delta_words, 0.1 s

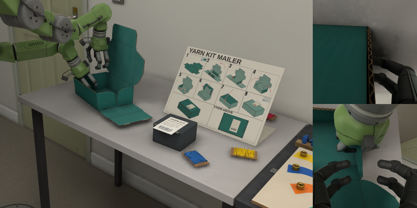R -253 518 1628, -11 98 17, -55 -20 81, 50, tips 18 -35 134, 18 32 131, -18 32 131, -18 -37 133. L -278 629 1606, 42 88 23, -56 5 83, 11, tips 18 14 130, 18 -13 130, -18 -13 131, -18 13 130. Base. Camera 642, 2 40 92, 100 -5 0

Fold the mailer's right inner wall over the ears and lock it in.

R right 26 up 2 near 46 tipaway 0 close 3t500503497i500500501m500500500r500505499 L down 8 away 1 tipaway 1 tipright 1 close 5t500498498i500505497m500506496r500495496 B500500500
